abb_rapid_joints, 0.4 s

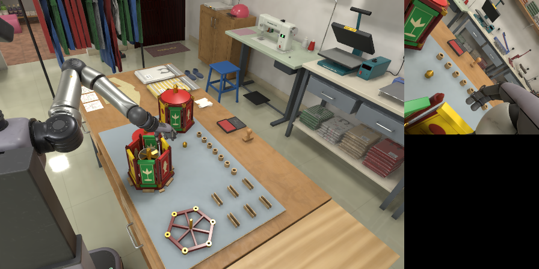R joints 110 3 -78 139 -48 53 96, 182 -506 189, 1 -7 -100, 19 -98 7, 48, tips 13 9 105, 20 70 106, 6 70 105, -8 34 55. Torso joints 832. Base. Camera -678 -357 931, 73 -27 -63, -31 -95 5
MoveAbsJ [110.0,3.3,-77.7,138.9,-48.0,52.8,95.6], vmax, fine, tool0;
g_MoveTo 48.2;
Set_thumb [12.9,9.0,104.7];
Set_index [19.6,70.0,105.5];
Set_middle [5.5,69.6,105.4];
Set_ring [-8.1,33.8,55.1];
Set_torso [832.0];
Set_base [0.0,0.0,0.0];

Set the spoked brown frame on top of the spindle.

MoveAbsJ [114.5,19.7,-90.6,139.5,-56.1,63.7,85.9], vmax, fine, tool0;
g_MoveTo 52.2;
Set_thumb [13.0,6.5,104.6];
Set_index [19.6,71.7,105.4];
Set_middle [5.5,71.4,105.4];
Set_ring [-8.2,33.8,54.9];
Set_base [-0.1,-0.1,0.0];
